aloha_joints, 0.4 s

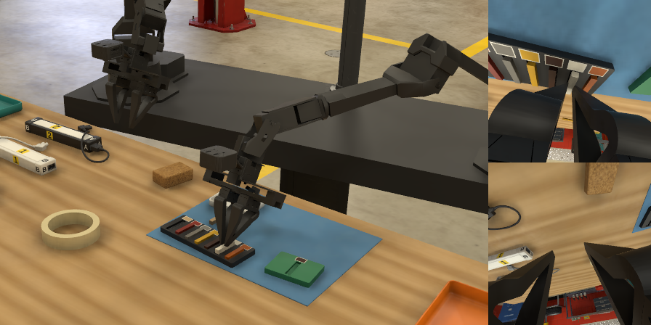R joints 39 7 110 -25 49 67, 425 -257 124, 41 -8 -91, 23 97 2, 40. L joints 43 60 40 -20 54 34, 589 47 29, 51 -11 -85, 28 96 5, 7. Camera 1523 501 657, -82 -37 -43, -43 90 3
[0.756, 1.048, 0.702, -0.343, 0.943, 0.602, 0.10, 0.683, 0.126, 1.926, -0.441, 0.849, 1.171, 0.60]

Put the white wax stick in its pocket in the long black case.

[0.754, 1.083, 0.641, -0.331, 0.968, 0.580, 0.03, 0.683, 0.126, 1.926, -0.441, 0.849, 1.171, 0.60]
